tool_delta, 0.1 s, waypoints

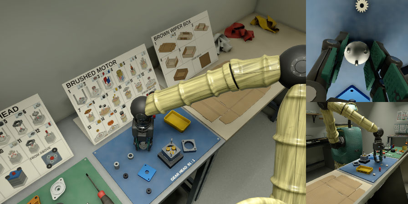R -32 856 540, -1 100 1, 100 1 -6, 35. Camera 890, 1 74 67, 100 -1 0

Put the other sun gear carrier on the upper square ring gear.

R500500500500500500494
